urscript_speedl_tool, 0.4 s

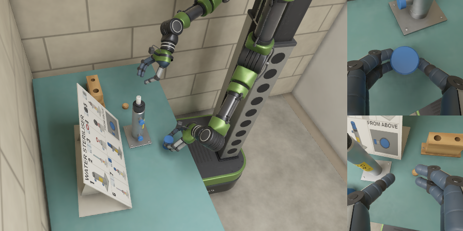R -8 970 975, -60 71 -36, -52 0 86, 31, tips 0 -25 145, 12 24 147, -12 24 147. L 120 1130 767, -67 73 10, 14 -1 99, 33, tips 0 25 144, 12 -25 146, -12 -25 147. Camera 1174, 9 78 62, 99 -12 0

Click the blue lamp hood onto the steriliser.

speedl(in_tool([0.000, 0.000, 0.000, 0.00, 0.00, 0.00]), a=5) # right
rq_move(192) # right
set_thumb([0.000, 0.000, 0.000]) # right
set_index([0.000, 0.000, 0.000]) # right
set_middle([0.000, 0.000, 0.000]) # right
speedl(in_tool([0.132, -0.001, -0.103, 0.00, 0.00, 0.00]), a=5) # left
rq_move(217) # left
set_thumb([0.000, 0.000, 0.000]) # left
set_index([0.000, 0.003, -0.001]) # left
set_middle([0.000, 0.004, -0.001]) # left
